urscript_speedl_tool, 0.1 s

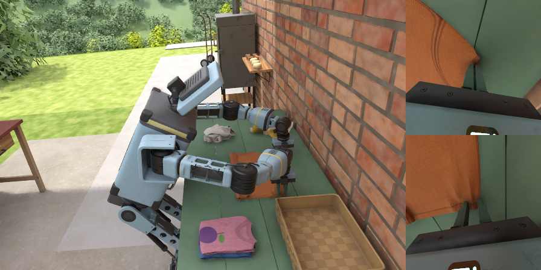R 298 923 1157, 0 100 0, 100 0 1, 20. L 378 923 1472, 1 100 0, 100 -1 3, 2. Base. Camera 1717, -4 45 89, 100 9 0

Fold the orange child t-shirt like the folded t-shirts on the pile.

speedl(in_tool([0.000, -0.004, -0.005, 0.00, 0.00, 0.00]), a=5) # right
rq_move(214) # right
speedl(in_tool([0.000, 0.000, 0.000, 0.00, 0.00, 0.00]), a=5) # left
rq_move(244) # left
set_base([0.000, 0.000, 0.00])
